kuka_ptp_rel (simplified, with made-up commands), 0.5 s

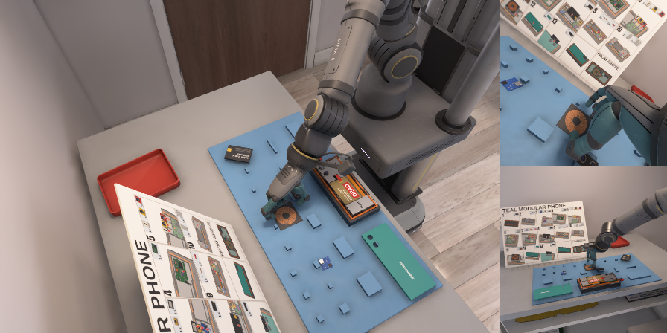R joints 13 17 45 114 -51 23 73, 486 218 842, -1 22 -98, 100 0 -1, 33, tips 13 8 92, 13 71 94, 5 36 56. Torso joints 410. Base. Camera 684 509 1490, -23 -54 -81, -89 45 -4

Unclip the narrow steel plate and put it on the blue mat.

PTP_REL {A1 1.23, A2 -14.68, A3 8.41, A4 3.61, A5 16.26, A6 7.89, A7 -5.25}
GRIP(33.6)
SET_middle({middle_x 0.0, middle_y -0.2, middle_z 3.2})
